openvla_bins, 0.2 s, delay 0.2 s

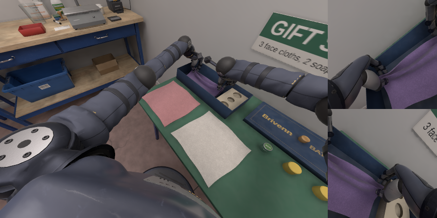R 337 -131 637, 8 54 84, 80 -54 27, 18, tips 16 26 124, 26 58 127, 6 59 126, -10 42 58, -21 41 53. L 212 -265 735, 7 54 84, -84 49 -24, 13, tips 17 -32 124, 26 -60 127, 7 -61 126, -10 -42 58, -22 -42 52. Base. Camera 496, 0 -58 -81

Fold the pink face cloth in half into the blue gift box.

122 118 108 129 130 126 211 127 127 127 127 129 128 128 128 128 128 127 129 128 128 129 123 117 108 130 130 126 209 128 125 129 127 129 128 128 126 128 128 128 129 128 128 129 128 128 128
